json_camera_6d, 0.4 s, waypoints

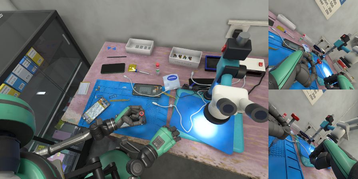R 158 183 624, 61 6 79, 46 -84 -29, 0, tips 13 40 123, 21 48 125, 4 50 125, -12 51 122, -28 53 109. L 50 124 642, 97 19 -13, -23 85 -48, 0, tips 19 -38 105, 19 -54 107, 7 -45 63, -10 -43 56, -22 -41 51. Camera 694, -15 -52 -84
{"right": {"position": [0.158, 0.183, 0.624], "rotation": [-0.648, -0.544, 0.534, 0.461, -0.837, -0.294], "gripper": 0.000, "thumb": [0.013, 0.040, 0.123], "index": [0.021, 0.048, 0.125], "middle": [0.004, 0.050, 0.125], "ring": [-0.012, 0.051, 0.122], "little": [-0.028, 0.053, 0.109]}, "left": {"position": [0.050, 0.124, 0.642], "rotation": [-0.024, -0.500, -0.866, -0.228, 0.846, -0.482], "gripper": 0.000, "thumb": [0.019, -0.038, 0.105], "index": [0.019, -0.054, 0.107], "middle": [0.007, -0.045, 0.063], "ring": [-0.010, -0.043, 0.056], "little": [-0.022, -0.041, 0.051]}}

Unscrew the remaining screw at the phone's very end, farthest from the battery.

{"right": {"position": [0.159, 0.183, 0.625], "rotation": [-0.648, -0.544, 0.534, 0.462, -0.837, -0.293], "gripper": 0.000, "thumb": [0.015, 0.042, 0.123], "index": [0.022, 0.051, 0.125], "middle": [0.004, 0.050, 0.125], "ring": [-0.012, 0.051, 0.122], "little": [-0.028, 0.053, 0.109]}, "left": {"position": [0.050, 0.124, 0.640], "rotation": [-0.022, -0.502, -0.865, -0.227, 0.845, -0.485], "gripper": 0.000, "thumb": [0.019, -0.053, 0.097], "index": [0.022, -0.039, 0.097], "middle": [0.007, -0.045, 0.063], "ring": [-0.011, -0.043, 0.056], "little": [-0.021, -0.041, 0.052]}}
